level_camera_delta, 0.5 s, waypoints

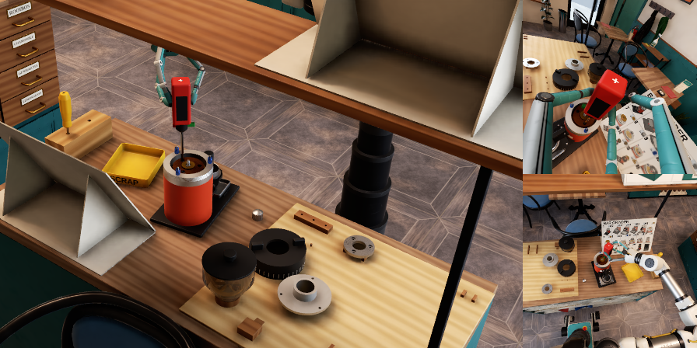R -149 833 1435, 17 51 -85, -98 3 -18, 30, tips 0 -39 198, 9 10 195, -7 10 195. Base. Camera 1991, 4 58 81, 100 -6 0

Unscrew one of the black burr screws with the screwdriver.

R501508501500500500498t499553481i491467489m513468487 B500500500
